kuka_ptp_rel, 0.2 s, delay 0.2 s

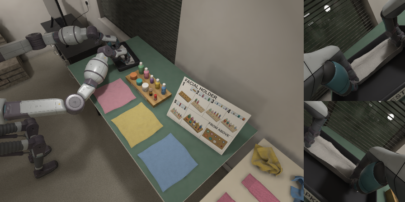R joints 105 21 -58 67 32 -62 39, 1059 -87 33, 23 0 -97, 97 4 23, 0, tips 22 51 154, 29 70 155, 5 65 155. L joints 114 24 -72 58 57 -46 21, 1083 98 34, 22 -7 -97, -93 28 -23, 0, tips 16 -48 153, 26 -63 155, 6 -64 155. Torso joints 280. Base. Camera 514 -1183 1054, 36 48 -80, 79 -61 -1

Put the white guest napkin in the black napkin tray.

L: PTP_REL {A1 0.01, A2 0.20, A3 -0.01, A4 0.46, A5 -0.15, A6 -0.17, A7 0.30}
